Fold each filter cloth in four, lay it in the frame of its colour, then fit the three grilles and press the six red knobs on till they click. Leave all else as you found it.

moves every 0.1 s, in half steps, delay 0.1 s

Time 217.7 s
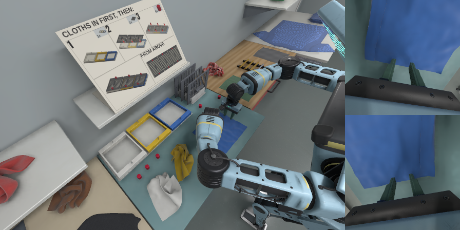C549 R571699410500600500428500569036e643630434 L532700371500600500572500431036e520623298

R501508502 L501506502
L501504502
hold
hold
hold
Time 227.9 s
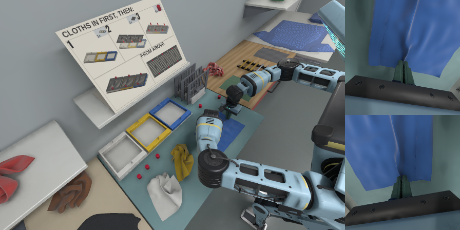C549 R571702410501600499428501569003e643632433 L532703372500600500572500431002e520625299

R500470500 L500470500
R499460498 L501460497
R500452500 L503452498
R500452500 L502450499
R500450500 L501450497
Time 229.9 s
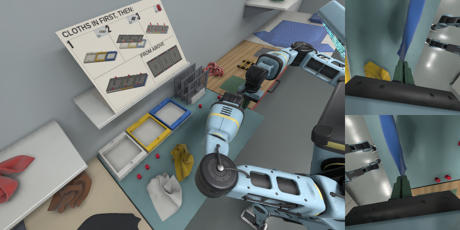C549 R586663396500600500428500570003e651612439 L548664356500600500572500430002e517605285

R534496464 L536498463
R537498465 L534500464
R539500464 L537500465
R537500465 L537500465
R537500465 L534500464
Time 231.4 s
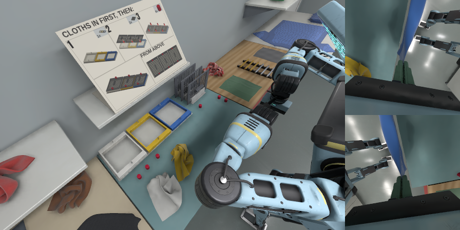C549 R606663376500600500428500570003e652610439 L568664337500600500572500430002e517603279

hold
hold
hold
R500502500
R502504499 L500502500
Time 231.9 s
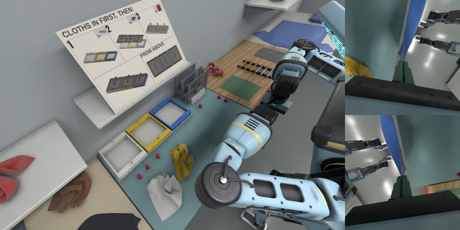C549 R606663376500600500428500570003e652610439 L568664337500600500572500430002e517603279

R503508498 L502508496
R506514494 L506516494
R508526490 L507524493
R510534489503498501500 L509530492
R509538492 L509536492
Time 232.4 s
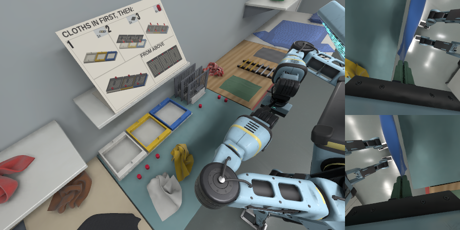C549 R608668374500600500428500569003e651613439 L570669335500600500572500430002e517606280

R506540494 L507540493
R505542497 L503542498
R502544499 L500544500
R500544500 L500542500
R499542503 L498542501e500520504
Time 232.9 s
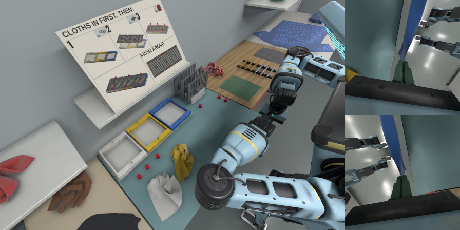C549 R609679374500600501428499569003e650619439 L571679334500600500572500430002e516612281

R494538506499500498500 L494538506e500516504
R489534512 L490534511499500498500
R483528518496500498500 L485528517498500497500
R478522521496500498500 L476522522496500498500
R474520526496500498500 L473518524495500496500
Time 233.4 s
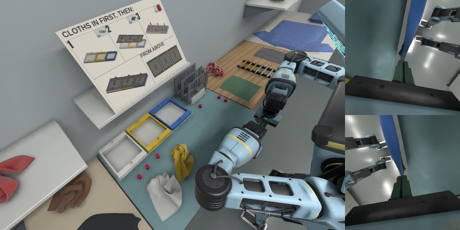C549 R606688377502600499428502569003e651625439 L568689337502600499572498430002e516617282

R472518527495500496500 L474518526497500495500
R472518527495500496500 L473516529497500495500
R472516527495500496500 L472516527495500496500
R472514527494500494500 L472514527494500494500
R472512527493500493500e491500496 L473512529493500493500
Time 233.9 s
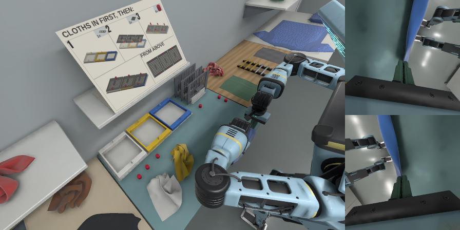C549 R598693384506600494428508569003e652628439 L560694344506600494571491431002e516620284

R472510527492500491500 L473510529492500491500e503500520
R472508527492500491500 L472508527491500489500
R470506528490500492500 L470506528491500489500
R472508527489502490500 L472508527489500490500
R472508527491500489500 L473508529489500490500
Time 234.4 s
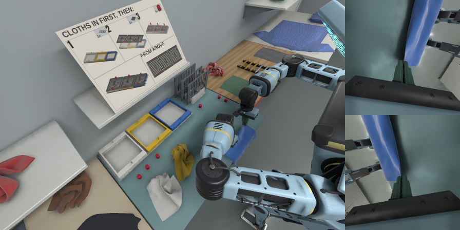C549 R590695392514598486429520568003e649629437 L552696352515598485570479432002e517621289

R472508527491500489500 L472508527491500489500
R472506527491500489500 L472506527491500489500
R473506524492500491500 L474504526492500491500
R474506523493500493500 L475504525493500493500
R476506522493500493500 L477504524493500493500
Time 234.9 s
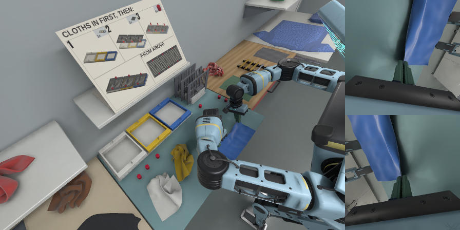C549 R583697399524594477432533565003e643632433 L545698359524594477567467434002e520625298

R479504523494500494500 L478504521493500493500
R479504520494500494500 L479504520494500494500
R479502520494500494500 L480504522494500494500
R479504520494500494500 L479504520494500494500e514502534
R479504520495500496500 L481504519495500496500
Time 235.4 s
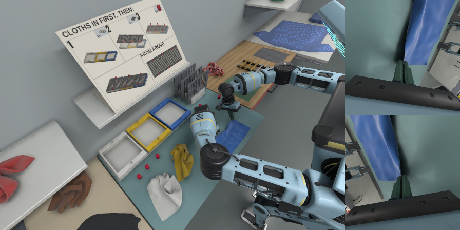C549 R577698405530591471434542563003e637634428 L539699365530591471565458437002e523628306

R482504516497500495500 L481502519495500496500
R485502514497500495500 L485502514495500496500
R489502509 L489502509
hold
R499500503500500500500 L499500503
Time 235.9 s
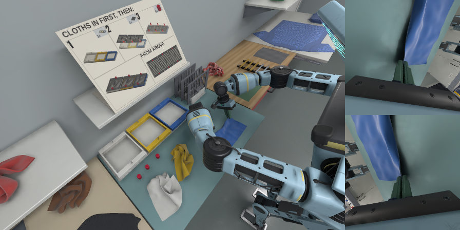C549 R573699408534589468436546561003e630635423 L535700369533589468564454438002e527629313

L500500500499500498500
L500500500
hold
hold
hold
R498500501499500498505 L500500500500500500515
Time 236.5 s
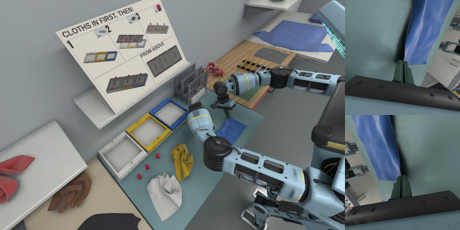C549 R573699408533589468436546561003e630635423 L535700369534588467563453438002e527629313

L498500501500498500505
R498500501500502500511 L497500502500498500510
R496496505500502500500 L494498506
R491494508 L494494509500500500507
R487492510 L490492511
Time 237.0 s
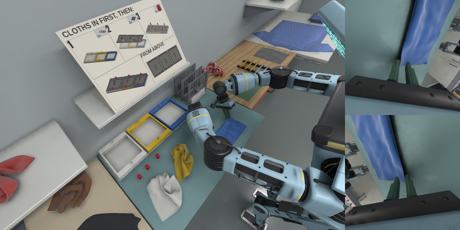C549 R572698409534588467437547562017e629635421 L534699370534588468564453439018e528629315

R487490513500500500503 L487490513
R487486513 L485486514501500502500
R487484513501500502504 L487484513502500503505
R489482509506500506500 L491482508506500506500
R495480503511500510506e519474526 L495480503509500511505
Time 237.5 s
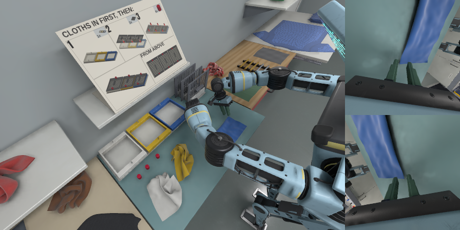C549 R569695412533589468436546562024e626633418 L531696373533589469564455438023e529628317

R502474499514500515500 L501474497514500515500
R507472496518500517505 L507472493516500518506
R507470493519500519500 L507470493517500520500e476462454
R507472493516500518500 L507474493518500517500e480464461
R506478494511500514500 L506480494513500513500
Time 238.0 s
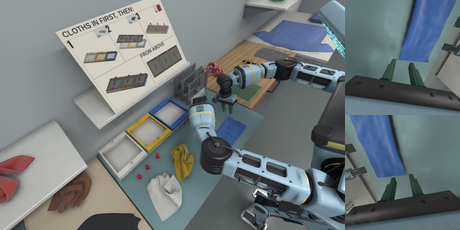C549 R569688412519597482431526567034e634626428 L532689373518597482570475433034e523620308

R504486495508500509500 L504486495508500509500
R501492497 L502492499505500504500
R501496502503500501503
L500500500
hold
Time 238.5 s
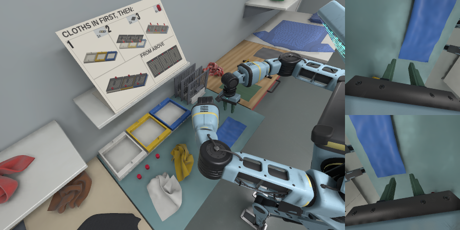C549 R570685411513598488430517569037e638622432 L532686372512599488571483432034e521617303

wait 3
L500500500500502500500
R502502496500502500500
R505502490501508502500 L502500503503508501500
R507500481502514503500 L503500505504514500500
R511500472503522505500 L505500508506520499500
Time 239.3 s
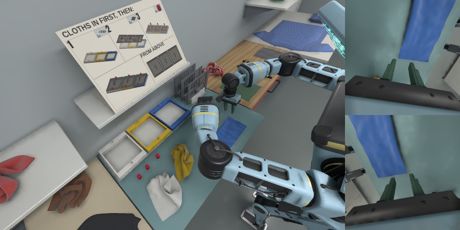C549 R571685410512599488431517571037e639623432 L533686372512599488569483430034e521617303

R516502464504528507500 L506502513508528497500
R518502461505532508500 L508502516509532499500
R518502458505534508500 L508502516509534499500
R518502458504534507500e515492509 L510502515508534497500
R520502457504536507500 L508502516510534496500
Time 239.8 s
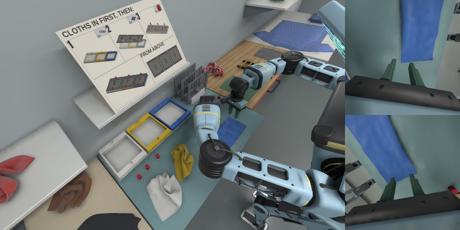C549 R575685400503600491451510587037e644623435 L534686376511599492548488413034e521618304

R520502457505536508500 L508502516511534498500e502498503
R520502457505534508500 L508502516509534499500
R517502459504534507500 L510500515509534499500
R515504460504534507500 L510502515510534496500
R511504460504536507500 L511504514507534496500
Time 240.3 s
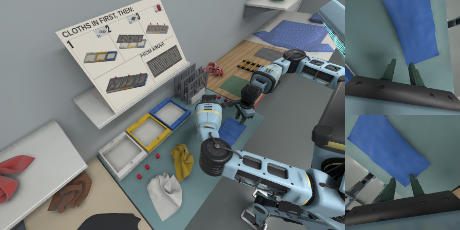C549 R580686389493600496482503598037e646621436 L537687380510599497517495402034e522619305

R505504466504536507500 L515506512505534497500
R497504473503536505500 L522504512502536496500
R491506475501536506500 L525504513501536494500
R485506476501534506500e476502484 L526506512499534494500e510502524
R485506479501534506500 L525508510497534495500e514502527
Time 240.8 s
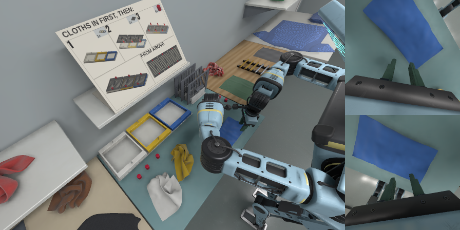C549 R581687380486599503516500599037e641623433 L542688384513599497484500401034e524621309

R483506480503536505500 L525506510499536494500e514506527
R485506479503536505500 L526506512499536494500e515508528
R485508479501536506500 L525510510499534494500e515508528
R484508482501534506500 L525508510499534494504
R485516483502532503500 L526514507498534497500
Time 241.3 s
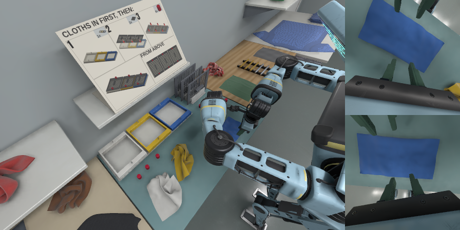C549 R576689374483598510548500588037e634624428 L549690386517598490452499412034e528623316

R484522486502530503503 L524520504498530497500
R486522492502524503500 L517522501499524498500
R489520497501518502500 L513520501499516498500
R493512500 L507514500500508500500
R497506502500502500500 L504508500500504500500
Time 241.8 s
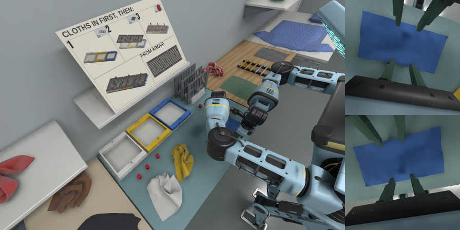C549 R572694371484597515568500573040e629629423 L554695388516597484432500427038e532626321

L502502499
hold
R500500500
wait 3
R500502500 L500502500
R500504500 L500504500
R500506500500502500500 L501508502
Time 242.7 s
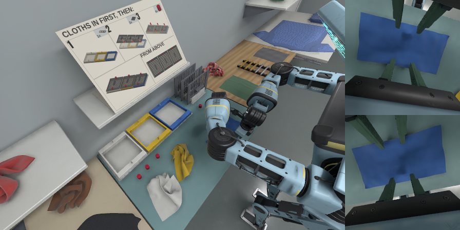C549 R572695371484597515569500572040e629630422 L555696387516597484430500428038e532627322

R499512498 L499512503
R499516498 L499514503
R500516500 L500516504502500499500
R500514500 L502516503
R500512500 L501512502
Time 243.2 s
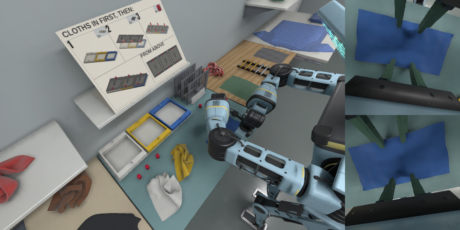C549 R572698371484597516570500572040e628632422 L555699388516597484430500428038e532629322

R499510498 L501508502
L501506502
R500502500
hold
hold
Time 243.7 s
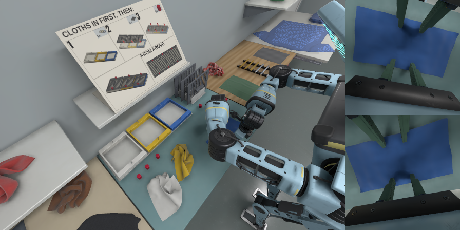C549 R572700371484597516570500572040e628633421 L555701389516597485430500428038e533630323

R500502500
L500502500
R500504500 L500504500
R498504501 L500506500
R498504501 L502506499
R500504500 L501506497
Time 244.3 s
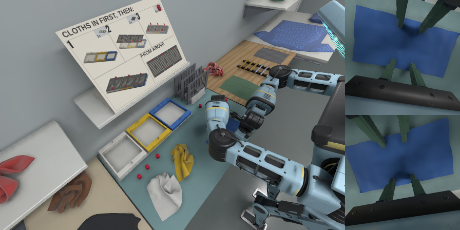C549 R571701371484597516570500572040e628634421 L555702389516597485430500428038e533630323

R500504500
R500504500 L500504500
L500506500
L502506499
L502508499500500500503
R498504501 L500506500500500500503
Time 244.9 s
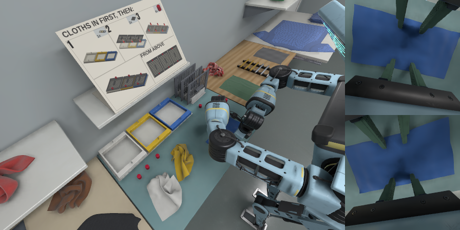C549 R571701371484597516570500572040e628634421 L556703388516598485430501428038e533631322

hold
L499506498498500501497
hold
hold
hold
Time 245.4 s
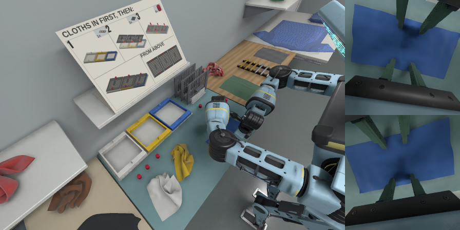C549 R571701371484597515570500572040e628634421 L556703388516598485430501428038e533631322

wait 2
R501504502500500500493 L499506498499500498495
hold
L500504500
R498504501
R498504501500500500493 L500506500498500501493
hold
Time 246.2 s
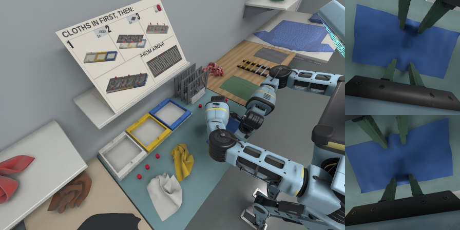C549 R571701371484597515570500572034e629634421 L556703388517597485430501428033e533631322

L499504498
hold
R501504502500500500493 L499506498500500500494
hold
hold
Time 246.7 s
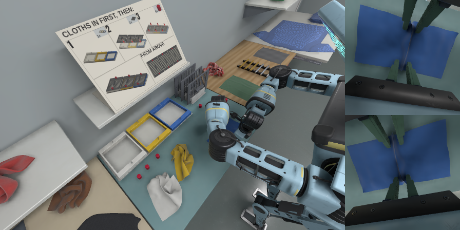C549 R571701371483597515570501572020e629634421 L556703388517597485430501428020e533631323

L499504498
R500504500500500500493 L499504498498500501493
hold
L499506498
hold
R499506503502500499495 L499506498500500500495
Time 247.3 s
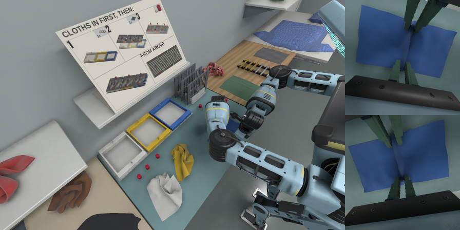C549 R571701371483597515570501572013e629634421 L556703388516597485430500428014e533631323

hold
R501504502
L500504500500500500497
hold
L500506500
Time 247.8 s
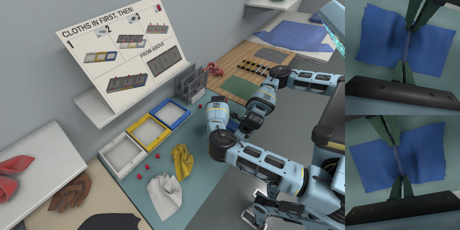C549 R571701371483597516569500572008e628634421 L556703388516598485430501428004e533631322

hold
hold
L500504500500500500490
hold
L500506500
hold
hold
hold
L500504500
R499506503
L500506500
R501504502
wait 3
L500504500
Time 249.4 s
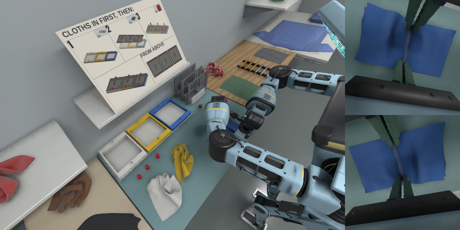C549 R571701371483597516570500572008e629634421 L556703388516598485430501428003e533631322

hold
L500506500
hold
hold
R498506501
hold
R501504502 L500504500
hold
L500506500
hold
hold
hold
L500504500
hold
L500506500
hold
hold
hold
R499506503
L500504500
R501504502
L500506500
hold
hold
hold
L500504500
hold
L500506500
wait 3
R498506501
L500504500
R501506502
hold
hold
R500502500
hold
R499504503500500500495
hold
hold
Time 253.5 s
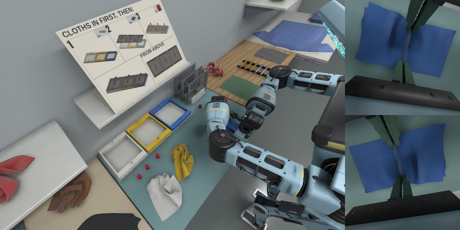C549 R571701371483597516570500572004e628634421 L556703388516598485430501428003e533631322

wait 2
R501502502
R501500502 L500502500
R500494500 L500494500
R500484500 L500484500
R500472500 L500470500
R501464502 L500462500
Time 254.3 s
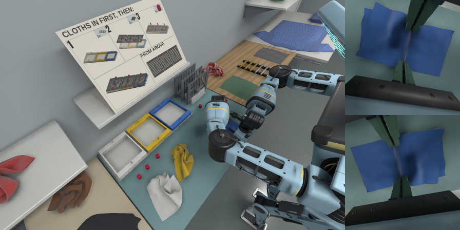C549 R571699371483597516570500572003e629633421 L555701388516598485430501428003e533631322

R501458502499500498500 L499458498497500499500
R501456502 L499458498
R500456500 L500456500
R500456500e500472504 L500454500
R500456500e499470503 L499454498
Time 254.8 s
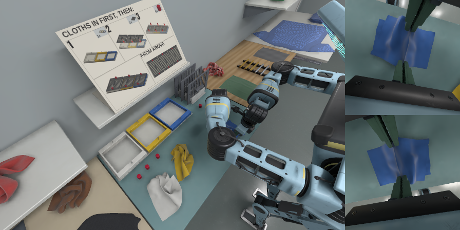C549 R572688371484598515570500572003e629628423 L555690388516597484430500428003e531625321

R500456500e499472503 L499454498
R500458500 L499458498
R501456502 L498456501498498501500e499472498
R501456502 L500456500e500470500
R498460501500498500500 L499458498498498501500
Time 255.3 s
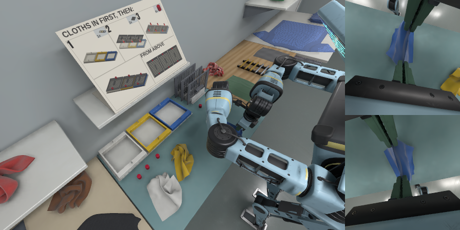C549 R572675372484597516570500572003e629619424 L555676388516597484431500428003e531617321

R496466500500492500500 L494466494500492500500
R494472501499486498500 L488472489500484500500
R489482502500478500500 L485480483500478500500
R488490503500470500500 L481488481500472500500
R486494504500466500500 L479494478500468500500
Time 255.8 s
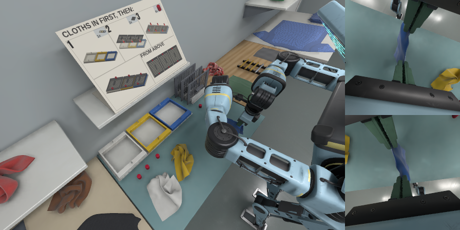C549 R570667372483598514562500579003e629616424 L553668386518597486439500421003e528614317

R485494502498466501500 L476494477500466500500
R485494502498466501500e506494506 L476494477500464500500e481492462
R487494501500466500500 L476494477498464501500e483490461
R487494501500466500500 L475494475498466501500e484496463
R485496502500466500500 L476496477500466500500e485498460
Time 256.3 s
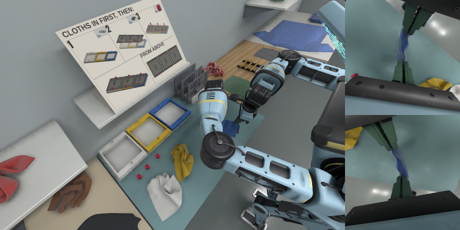C549 R567665373479598507533500594003e631615425 L546667380521597492468499405003e523613307

R486496504500464500500 L476496477500464500500e486494462
R485494502498464501500 L478496476500466500500
R483496503498466501500 L481496477500466500500
R480496503500466500500 L482496478500466500500
R480500503500466500500 L483498480500466500500
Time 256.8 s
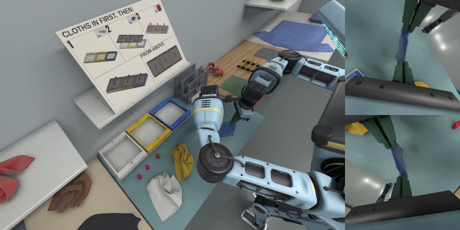C549 R562664374478597499497501600003e631616426 L540665373523597500504499400004e518612294

R478500502500466500500 L485500479500464500500
R474500504500464500500 L486500478500464500500
R474500504500464500500 L487500480500466500500
R477500505498466501500 L487500480498466501500
R477500505499466503500 L487500480498466501500e496492467
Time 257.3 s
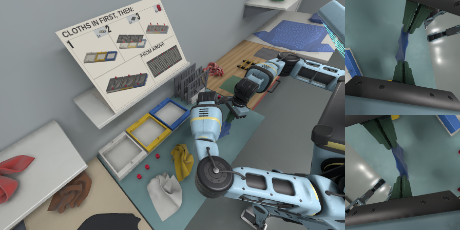C549 R556664374479598492468501595003e629617424 L536665367522597507533499406004e517612286

R476500503501466502500 L489500479500466500500e497492464
R476500503500466500500 L488500477500466500500e497498464
R477500505500466500500 L486500478500466500500e498498466
R479502504500468500500 L487502482500468500500e499496472
R483498503500476500500 L489500486501476502500e500498477
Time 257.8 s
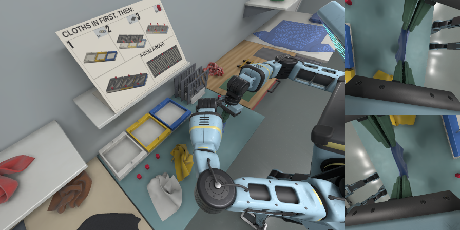C549 R549664376483597485437501577003e625618420 L532665361518597514564499423004e516611276

R489500505500484500500 L493500488498484501500e499500484
R493500504501490502500 L495500492498490501500
hold
R501500506502500499500 L498500497498498501500
hold
